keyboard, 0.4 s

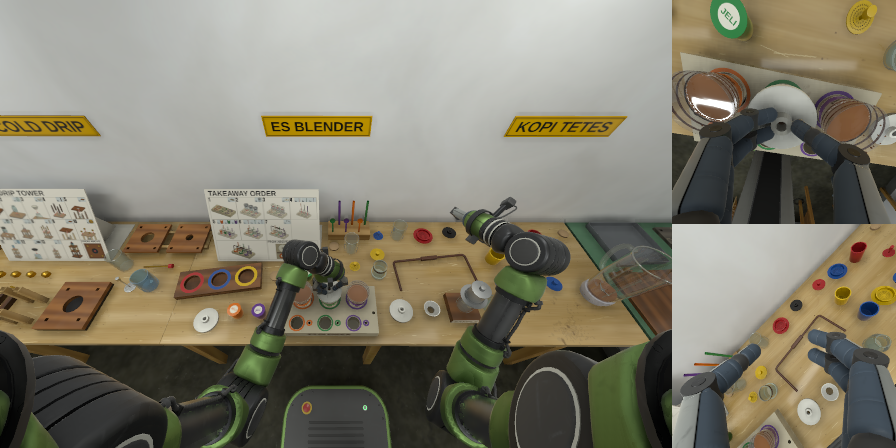R 364 531 420, 25 73 63, 76 25 -60, 52, tips 0 -35 145, 12 34 146, -12 34 146. L -20 770 342, 0 100 0, 100 0 10, 15, tips 0 16 143, 12 -16 145, -12 -17 145. Base. Head 0 52. Camera 896, 0 78 62, 100 0 0

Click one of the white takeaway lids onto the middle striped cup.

R> a20 f43 s16 k6 q1 j2 L> d1 r12 w1 x3 thumb 0 4 1 index 0 -3 0 middle 0 -5 1
